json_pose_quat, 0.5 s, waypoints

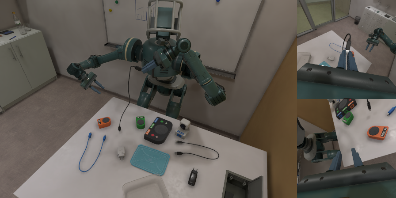R 361 -281 180, -24 69 -68, 90 -10 -42, 32. L 422 69 464, 50 -67 -54, -81 -58 -3, 6. Base. Camera 1086 403 907, -70 -32 -64, -44 90 3
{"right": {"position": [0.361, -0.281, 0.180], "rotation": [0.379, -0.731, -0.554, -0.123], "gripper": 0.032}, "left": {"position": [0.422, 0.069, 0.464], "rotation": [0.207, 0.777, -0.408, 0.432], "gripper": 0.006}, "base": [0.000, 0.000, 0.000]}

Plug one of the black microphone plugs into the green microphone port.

{"right": {"position": [0.378, -0.292, 0.141], "rotation": [0.330, -0.734, -0.593, 0.013]}, "left": {"position": [0.406, 0.004, 0.352], "rotation": [0.153, 0.740, -0.528, 0.388], "gripper": 0.000}}
